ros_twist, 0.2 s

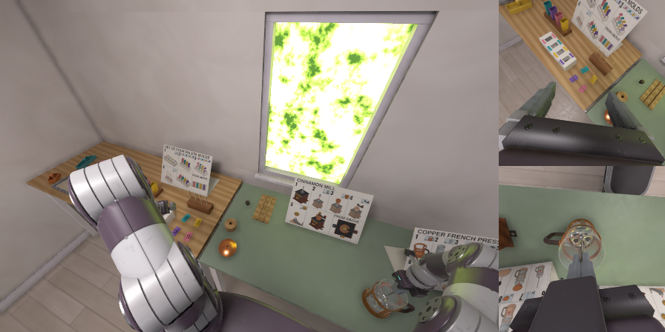R 440 -423 1050, -1 1 -100, -25 97 1, 5. L 294 531 1263, 46 41 -79, 65 -76 -2, 94. Base. Camera 21 31 1872, 71 28 -65, 37 -93 0

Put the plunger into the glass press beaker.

right_twist: {linear: {x: 0.001, y: -0.002, z: -0.019}, angular: {x: 0.00, y: 0.00, z: 0.00}}
right_gripper: {position: 0.000}
left_twist: {linear: {x: 0.000, y: 0.000, z: 0.000}, angular: {x: 0.00, y: 0.00, z: 0.00}}
left_gripper: {position: 0.094}
cmd_vel: {linear: {x: 0.000, y: 0.000}, angular: {z: 0.00}}
